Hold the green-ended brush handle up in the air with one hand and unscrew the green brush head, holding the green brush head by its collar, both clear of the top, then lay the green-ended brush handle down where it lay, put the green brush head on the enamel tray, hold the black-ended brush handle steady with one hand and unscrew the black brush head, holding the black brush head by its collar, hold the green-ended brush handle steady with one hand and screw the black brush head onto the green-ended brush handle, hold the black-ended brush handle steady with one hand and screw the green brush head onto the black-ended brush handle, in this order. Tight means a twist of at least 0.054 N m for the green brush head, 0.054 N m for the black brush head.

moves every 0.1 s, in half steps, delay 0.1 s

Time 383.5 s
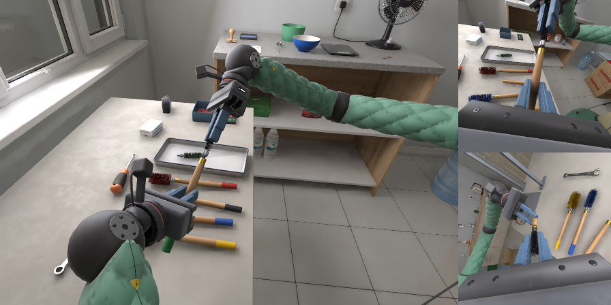C536 R495579363468556423453561564014e611601463 L486595340535541584593500462017e530596186

R502496496485526466500
R502496496471552430500
R502496499463564413500
R502498499462564411500e499478506
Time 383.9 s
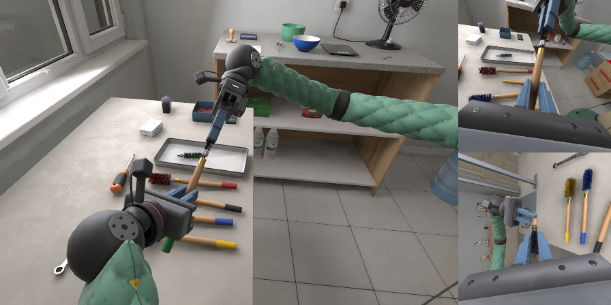C536 R495579363468556424491578561014e611599463 L486595340535541584592500462017e530596186

R502496499462564411500
R503496498463564413500
R503496498462566411500
R502496496462566411500
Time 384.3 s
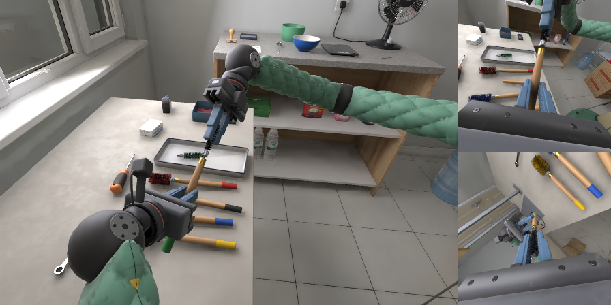C536 R495579363468556423564572526014e613594466 L486595340535541584593500462017e530596186

R500496497462564411500e498478504
R500496497462564411500
R502496499462566411500
R503496498462566411500
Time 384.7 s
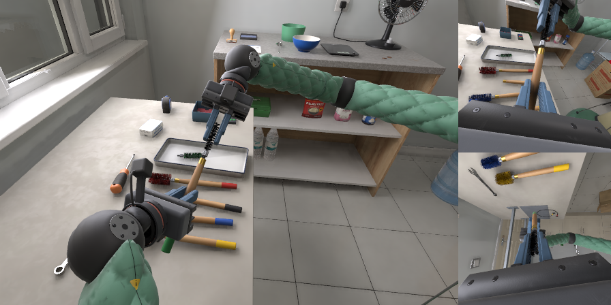C536 R495579363469556423595518475014e614588467 L486595340535541584593500462017e530596186

R503496498462564411500e497474502
R500496497463564413500
R500496497462566411500
R503498498462566411500
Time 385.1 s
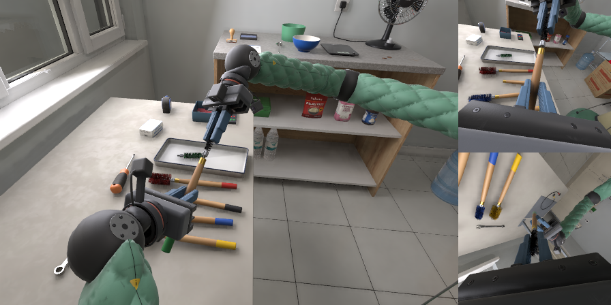C536 R495579363469556423564453439014e615582469 L486595340535541584593500462017e530596186

R503496498462566411500
R502496499462564411500
R500496497463562413500e496470501
R500496497462564411500
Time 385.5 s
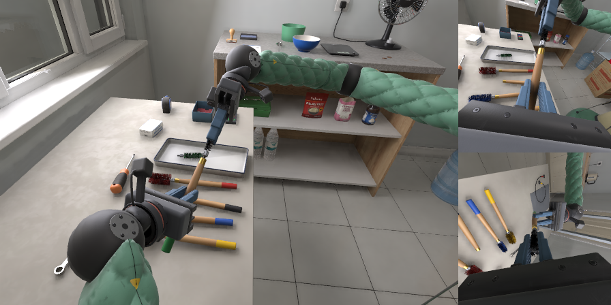C536 R495579363468555423491417444014e617576470 L486595340535541584593500462017e530596186

R502496496462566411500
R503496498461566410500
R503496498461566410500
R502496499461568407500
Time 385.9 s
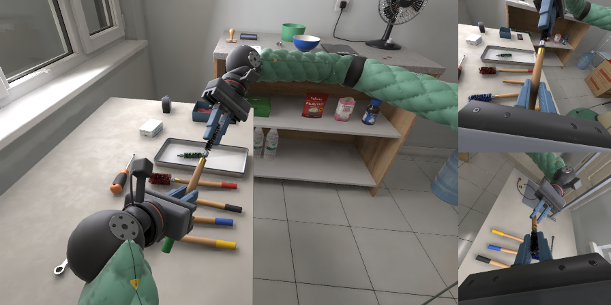C536 R495579363468555423424437486014e618569472 L486595340535541584592500462017e530596186

R500496497460568405500
R500496497459566408500
R502496496463564413510e491466494
R503496498477540445500
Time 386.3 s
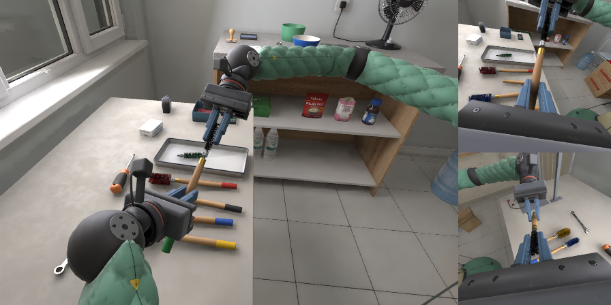C536 R495579363468556423408502539014e619562472 L486596340535541584593500462017e530596186

R503496498490516480500
hold
R500496497503496508500
R500496497517474537500
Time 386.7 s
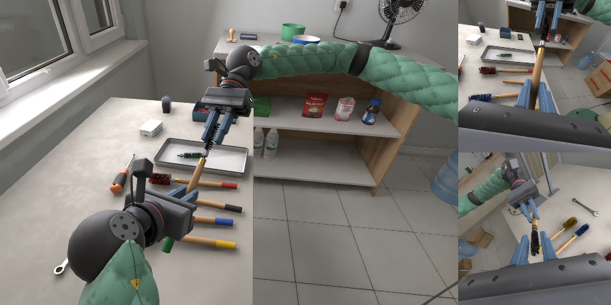C536 R495579363468555423415519549024e619559472 L486596340535541584593500462017e530596186

R502496496531448572500
R503498498538434589500
R502498499541434592500
R500496497539434593500
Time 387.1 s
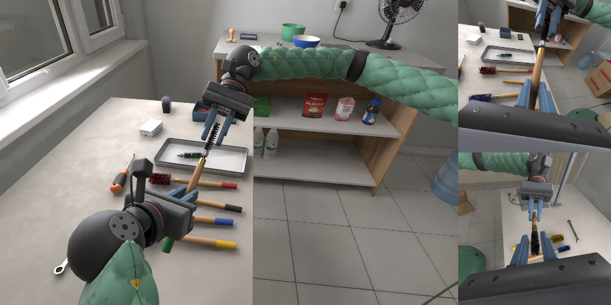C536 R495579363468556423407467514024e619564472 L486596340535541584593500462017e530596186

R502496496540432595500e483540490
R502496496539434590500
R502496496539436590500
R502498499539436590500
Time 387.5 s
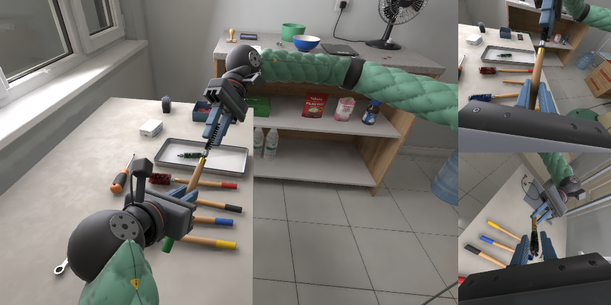C536 R495579362468556423453420462024e617571471 L486595340535541584593500462017e530595186

R502498499538436589500e484538489
R502496499538436589500
R502496496537436587500
R502496496538434589500e483532487
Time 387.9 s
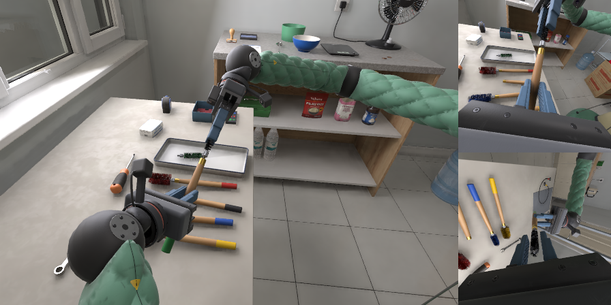C536 R495579363468556423530429436024e616578470 L486596340535541584593500462017e530596186

R500496497539434590500
R502496499538436589500
R503498498538436589500
R503498498538436589500
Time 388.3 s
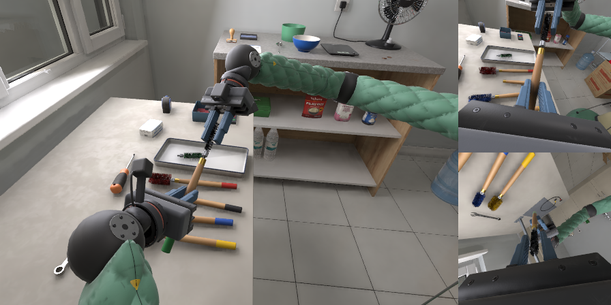C536 R495579363468556423587485453024e615584469 L486595340535541584593500462017e530596186

R502496496538434589500
R500496497538436589500e484530485
R500498497537436587500
R502496499539434590500
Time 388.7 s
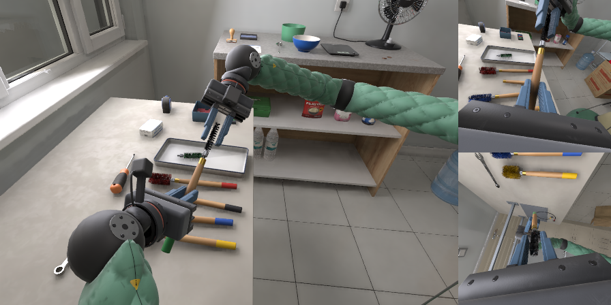C536 R495579363468556423586550501024e614590467 L486596340535541584593500462017e530596186

R502498496538436589500
R502496496537436587500
R502498496538436589500e487528485
R502496499537436587500
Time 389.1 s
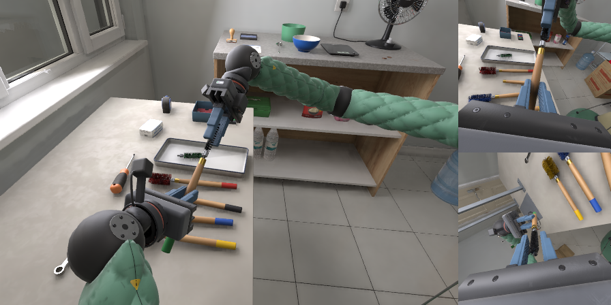C536 R495579363468556423529583548024e612596465 L486596340535541584593500462017e530596186

R502496499538436589500
R500496497537440584486
R502496496523460555500
R502498496508484521500
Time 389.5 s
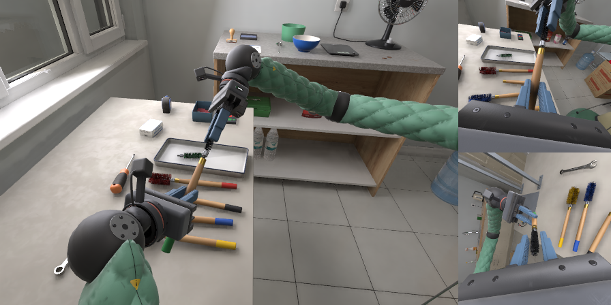C536 R495579363468556424457563564024e611601463 L486595340535541584593500462017e530596186

hold
hold
hold
R502496499487526465495
R500496497471552430500e495480504
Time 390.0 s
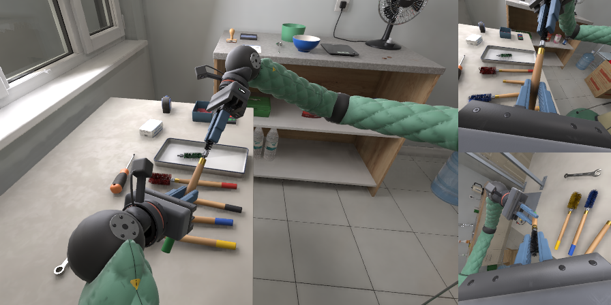C536 R495579363468555423454562564014e611602462 L486596340535541584593500462017e530596186

R502496499462564411500
R503496498463564413500
R503496498463564413500
R500496497463564413500
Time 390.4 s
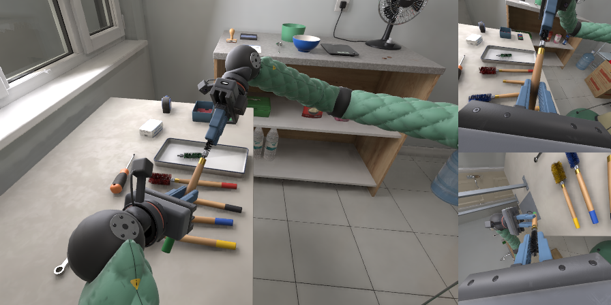C536 R495579363468556423530583548014e612597464 L486595340535541584593500462017e530596186

R500496497462564411500e499476506
R502496499462564411500
R503496498462564411500
R503496498463564413500
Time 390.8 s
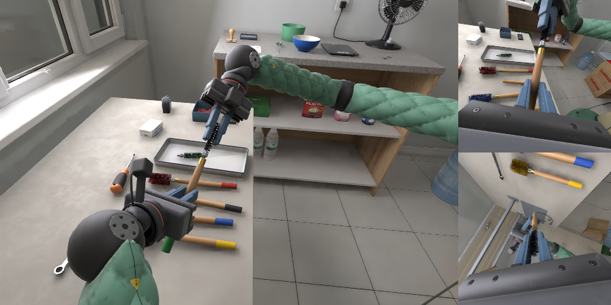C536 R495579363468556423587549500014e613591467 L486596340535541584593500462017e530596186

R502496496463564413500
R500496497463564413500
R500496497462564411500e497476502
R502496499462564411500
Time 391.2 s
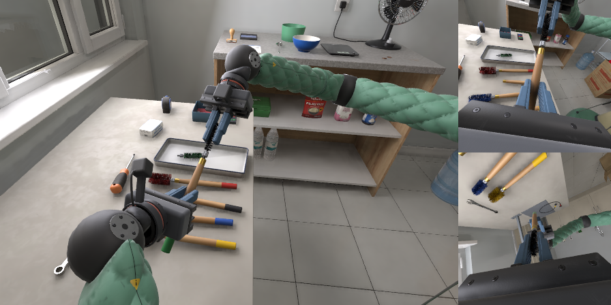C536 R495579363469556423587484453014e614586468 L486596340535541584593500462017e530596186

R503496498462566411500
R503498498463566413500
R503496498463564413500
R500496497462564411500e496472501
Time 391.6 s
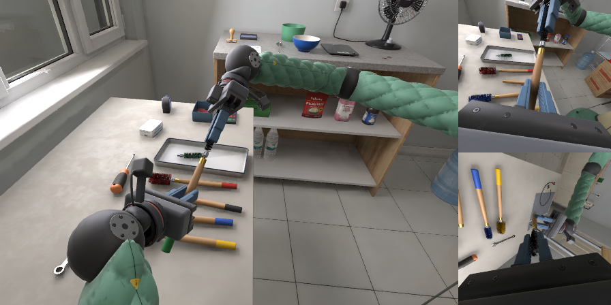C536 R495579363468555423530429436014e616580470 L486596340535541584592500462017e530596187

R500496497462564411500
R502496496463564413500
R503496498462566411500
R502496499462564411500
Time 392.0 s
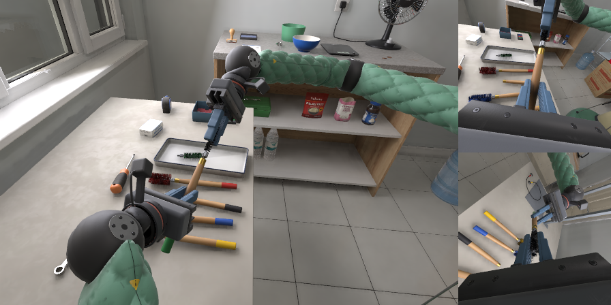C536 R495579362468555423453420462014e617573471 L486595340535541584592500462017e530596186

R502496499461566410500
R500496497461568407500
R502496496461568407500e493464498 Le498508511
R502496496459568408500
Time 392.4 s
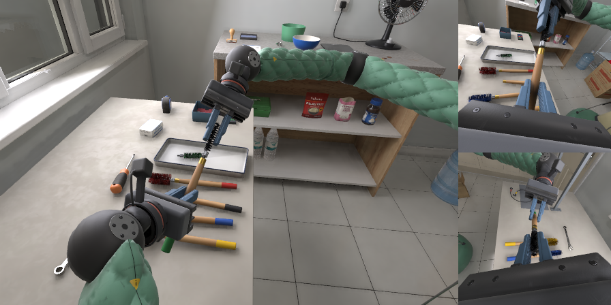C536 R495579363468556423407467515014e618566472 L486595340535541584593500462017e530596186

R503496498464562415510
R502496499477540445500
hold
hold
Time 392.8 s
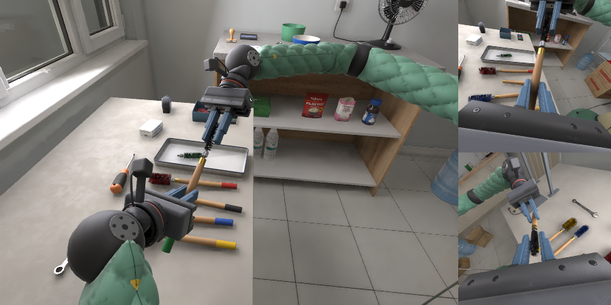C536 R495579362468556423415519550024e619559472 L486595340535541585593500462017e530596186

R502498499502496506500
R502496496516474538500
R502496496531448572500
R502496496539434590500
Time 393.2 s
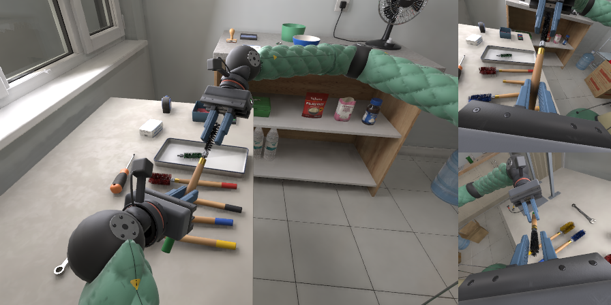C536 R495579362468555423408501540024e619560472 L486595340535541584593500462017e530596186

R502498499540432595500e484542492
R503498498540432595500
R502496496540432595500
R502496496539434590500
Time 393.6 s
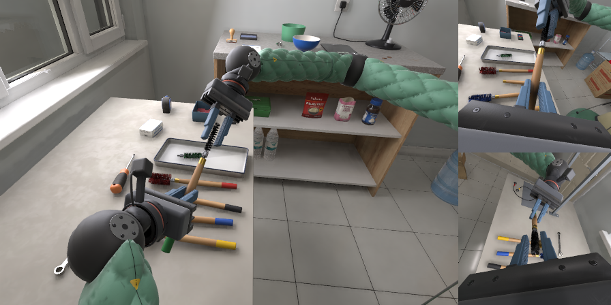C536 R495579363468555423424436486024e618568472 L486595340535541584593500462017e530596186

R500496497538436589500
R502498499538436589500e486532491
R502498499538436589500
R503496498539436590500
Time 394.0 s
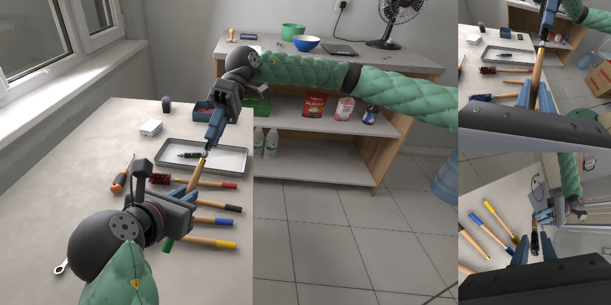C536 R495579363468556423491418444024e617575471 L486596340535541584593500462017e530596186

R502496496539436590500
R502496496538436589500
R500496497537436587500
R500498497537434587500
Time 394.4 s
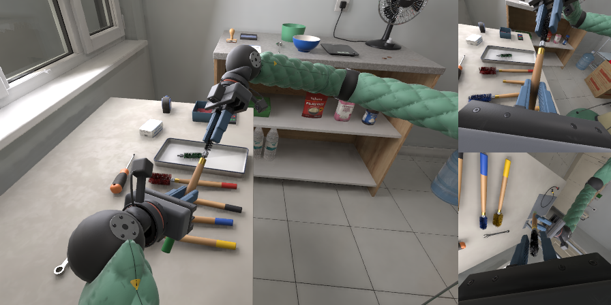C536 R495579362468556423564453439024e616581469 L486595340535541584593500462017e530596186

R500498497537436587500e485532486
R503498498537436587500
R503496498538434591500
R502496496538436589500
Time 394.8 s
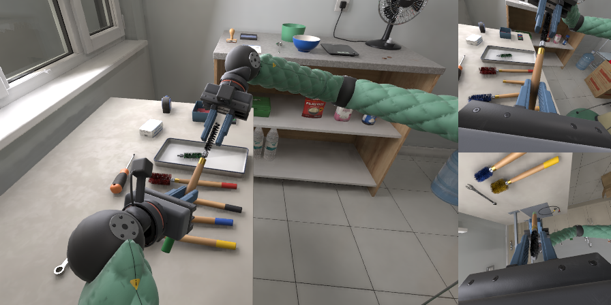C536 R495579363469556423595519475024e614587468 L486595340535541584593500462017e530596186

R500496497538436589500
R500496497538436589500e484528485
R502498499538436589500
R503496498538436589500
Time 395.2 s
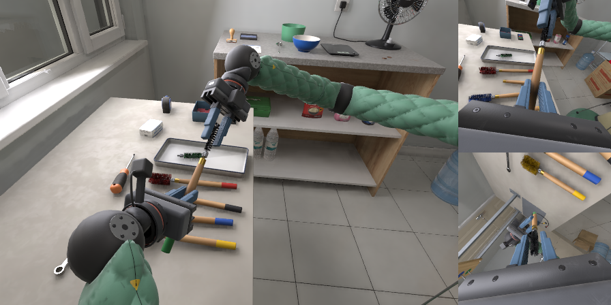C536 R495579363468556423563573527024e613593466 L486596340535541584593500462017e530596186

R502498496538436589500
R502496496538436589500
R500496497538436589500e485526483
R502496499537438584486
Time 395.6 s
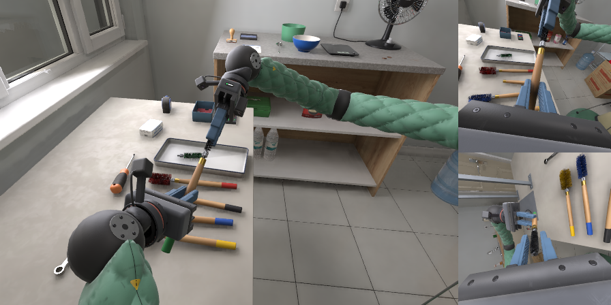C536 R495579362468556423490579561024e612599463 L486595340535541584593500462017e530596186

R503498498524462552500
R502498496
R500496497501498504500
hold
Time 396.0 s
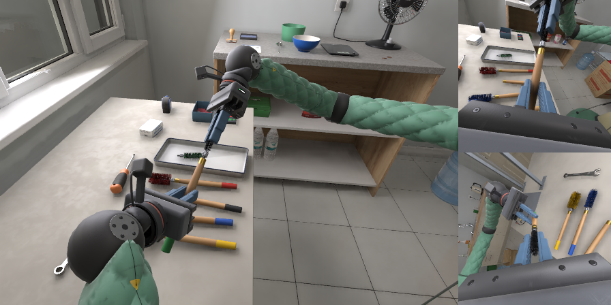C536 R495579362468556423453561564014e611601462 L486595340534541585593500462017e530596186

R502496499
R502496499500500500495
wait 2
R502496496487526465500
R502496496471552430500
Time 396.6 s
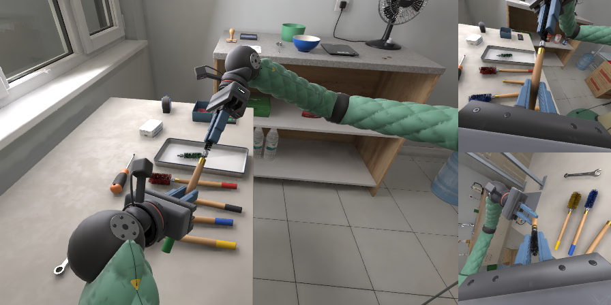C536 R495579363468556423454562564014e611602462 L486596340534541585593500462017e530596186

R502496499462566411500
R502496499461566410500e499480506
R502496499462566411500
R500496497463564413500
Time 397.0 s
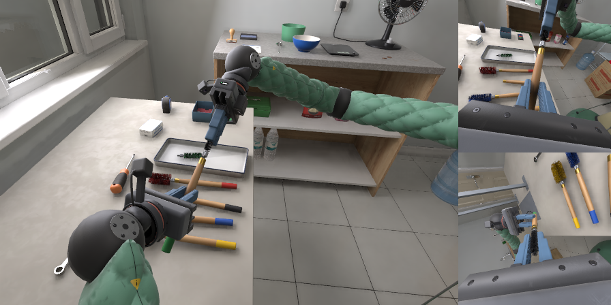C536 R495579362468556423529583548014e612597464 L486595340534541584593500462017e530596186

R500496497462566411500e498478504
R502496499462564411500
R503496498463564413500
R503498498463564413500
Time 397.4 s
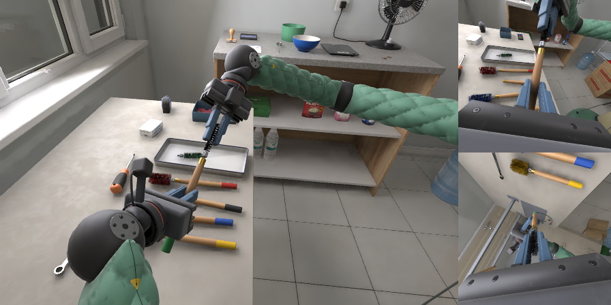C536 R495579362469556423587549500014e613592466 L486596340534541584593500462017e530595186

R502496499463564413500e498476504
R500496497461566410500
R502496496463564413500
R502496496463564413500
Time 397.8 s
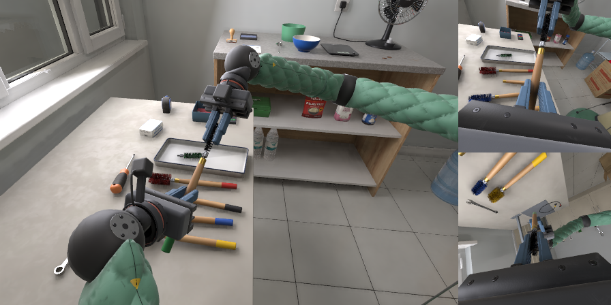C536 R495579362469556423587483453014e614586468 L486596340535541584593500462017e530596187

R503496498463564413500
R502496499463564413500e497472502
R502496499463564413500
R500496497462566411500
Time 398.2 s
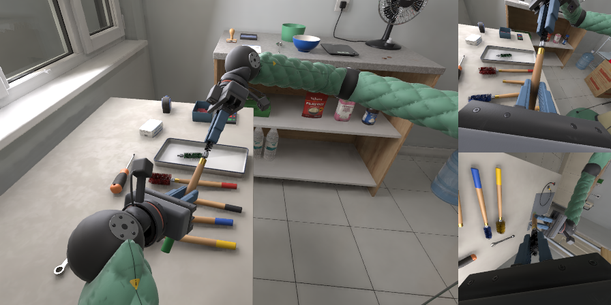C536 R495579362468556423530429436014e616580470 L486596340535541584592500462017e530596187

R502496496463564413500 L500496497500498500500
R503496498463564413500
R503496498462566411500
R503496498461566410500e493470498 L502498499
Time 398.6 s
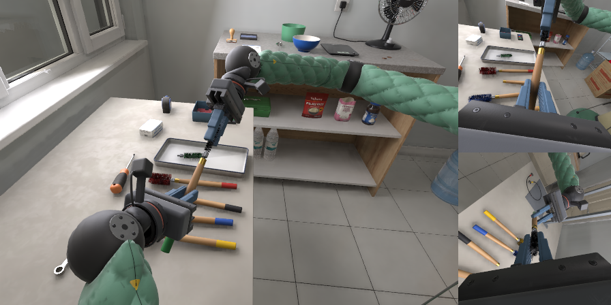C536 R495579362468555423454420462014e617574471 L486595340535541584592500462017e530596186

R500496497461568407500
R500496497460568405500
R502498496459566408500
R502496499459568408500
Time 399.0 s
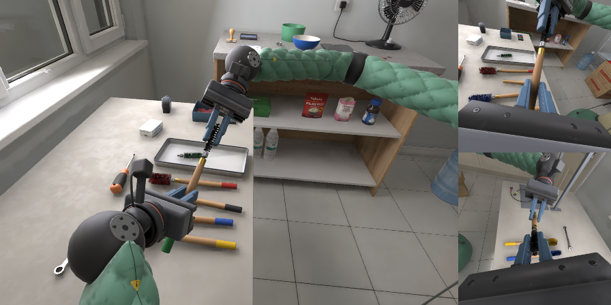C536 R495579362468556423407466514014e618566472 L486596340534541585593500463017e530596186

R503494498463564413510e495462496
R502494496476542443500
hold
R502498499498502497500
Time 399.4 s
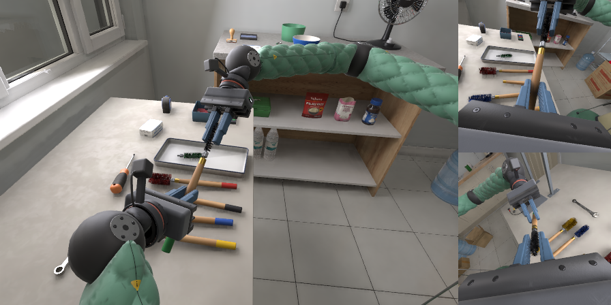C536 R495579362468556423415519550024e619559472 L486596340534541585593500463017e530596186

R502498499502496506500
R502498499517474537500
R502496496531448572500
R502498496538434589500
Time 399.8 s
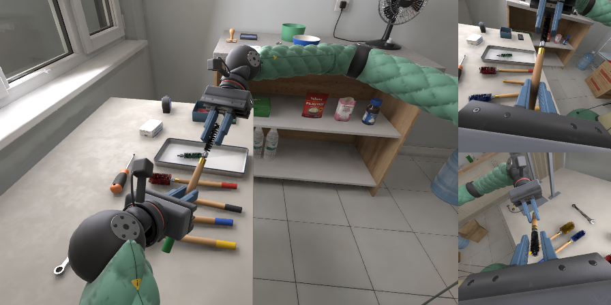C536 R495579362468556424408500539024e619560472 L486596340534541585593500463017e530596186

R500498497541434592500
R502496499540434595500
R503496498539432593500
R503496498539434590500e482540489
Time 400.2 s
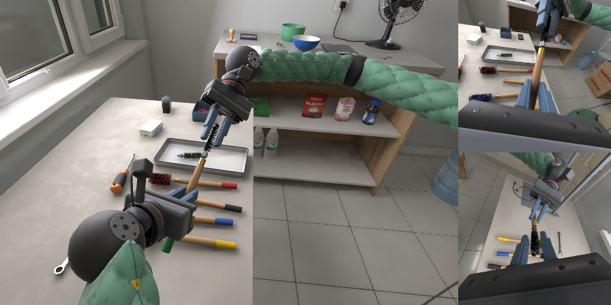C536 R495579362468555423423437487024e618569471 L486596340534541585593500463017e530596186

R500496497539434590500
R500496497538434591500
R502498496537436590500e484534489
R503498498539436590500
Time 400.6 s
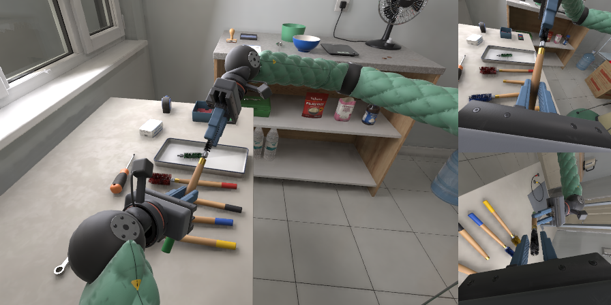C536 R495579362468555423491417444024e616576470 L486596340534541585593500463017e530596186

R503496498539436590500
R502496496538434589500
R500496497537436587500
R500498497538436589500
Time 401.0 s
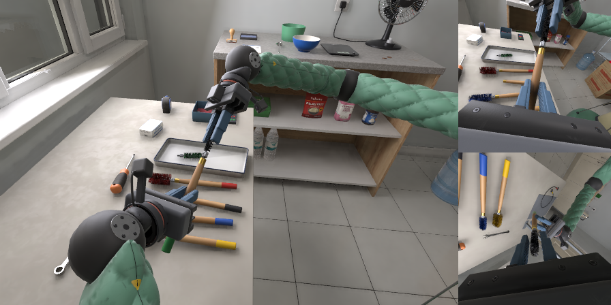C536 R495579362469556423564453440024e615582469 L486596340534541585593500463017e530596186

R502498499538436589500e485532486
R503496498538436589500
R502496496538434591500
R502496496538434589500
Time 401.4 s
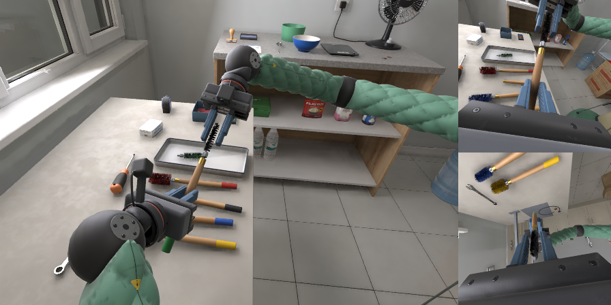C536 R495579362468556423595519474024e614588468 L486596340534541585593500463017e530596186

R500498497538436589500e484530485
R502498499538436589500
R503498498538436589500
R502494496538436589500
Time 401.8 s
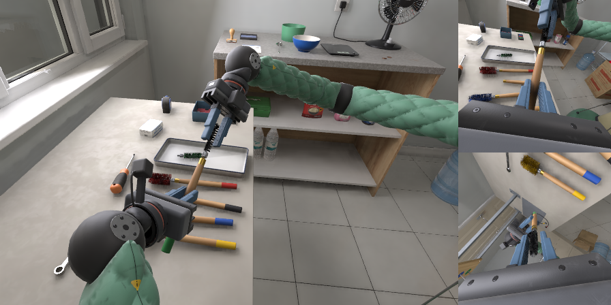C536 R495579362468556423563573527024e613593466 L486596340534541585593500463017e530596186

R500496497538436589500
R500496497537436587500e485526483
R502498499539434590500
R503496498536440583486
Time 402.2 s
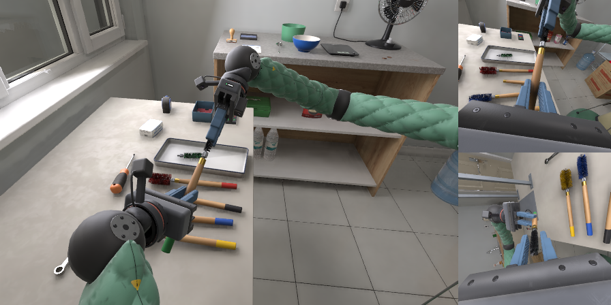C536 R495579362468555423490579561024e612599463 L486596340534541585593500463017e530596186

R502498496524462552500
R500496497508486521500
hold
hold
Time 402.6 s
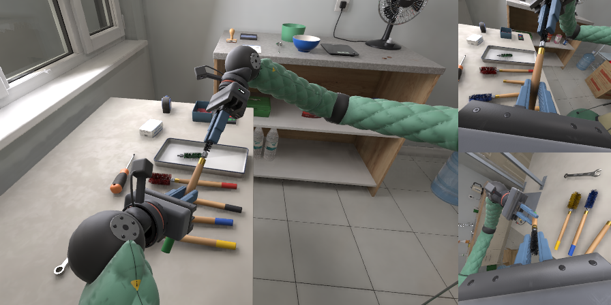C536 R495579362468556423452561564014e611602462 L485596340534541585593500463017e530596186

R502496499500502500495
hold
R500496497500500500500
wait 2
R503496498484526465500 L503496498500502500500
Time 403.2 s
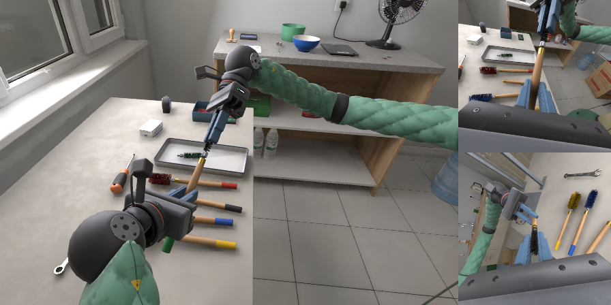C536 R495579362468556423453561564014e611602462 L485596340534541585593500463017e530596186

R503496498471552430500
R503496498463564413500e500478507
R500498497463564413500
R500498497462564411500
